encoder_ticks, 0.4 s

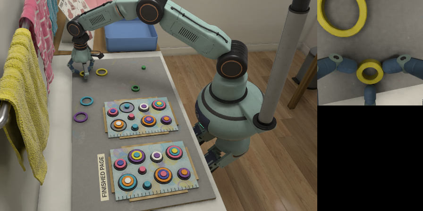R joints 31 50 63 6 58 -73, 529 -330 18, 1 0 -100, 78 63 1, 41, tips 0 -29 132, 24 14 132, -25 14 132. Torso joints 212. Base. Camera 571 775 839, -28 -68 -68, -95 30 9
2400,2616,2765,2122,2711,1217,41,0,-29,132,24,14,132,-25,14,132,212,0,0,2048

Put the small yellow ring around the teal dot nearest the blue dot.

2400,2616,2764,2122,2711,1217,29,0,-22,132,18,11,132,-18,11,132,212,0,0,2048
